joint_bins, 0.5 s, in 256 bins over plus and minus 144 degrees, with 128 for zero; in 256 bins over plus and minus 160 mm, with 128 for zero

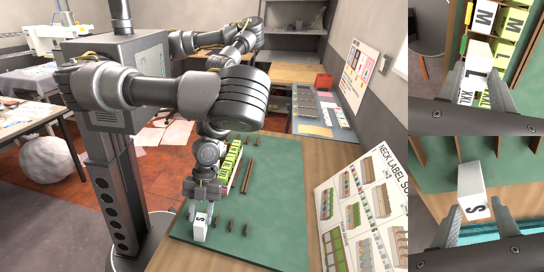R joints 96 13 -134 130 -73 -13 113, 353 -272 93, 0 -38 -93, 100 1 -1, 42. L joints 101 5 -109 128 -69 -2 -67, 355 63 177, 0 0 -100, 99 -14 0, 33. Torso joints 798. Base. Camera 462 -705 648, -18 84 -51, 98 21 -1

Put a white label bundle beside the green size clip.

128 128 128 128 128 128 128 98 126 128 127 126 128 127 127 54 128 128 128 128
